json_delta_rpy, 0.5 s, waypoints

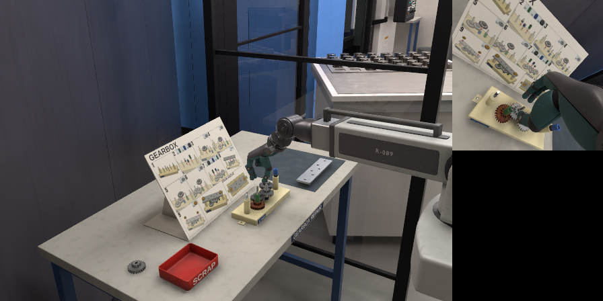R 676 -98 133, 0 0 -100, 100 -9 0, 28, tips 15 26 122, 23 69 123, 6 69 123, -9 31 78, -18 32 70. Base. Camera 22 999 778, 54 -75 -39, -82 -57 -3

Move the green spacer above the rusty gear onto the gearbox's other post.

{"arm": {"position": {"x": -0.1, "y": 7.3, "z": -62.7}, "rotation": {"roll": 0.4, "pitch": -0.2, "yaw": 0.5}, "thumb": {"thumb_x": 0.1, "thumb_y": -0.1, "thumb_z": 0.0}, "middle": {"middle_x": 0.0, "middle_y": 0.1, "middle_z": 0.0}, "ring": {"ring_x": 0.0, "ring_y": -0.4, "ring_z": -0.6}, "little": {"little_x": 0.4, "little_y": 0.1, "little_z": 0.1}}}
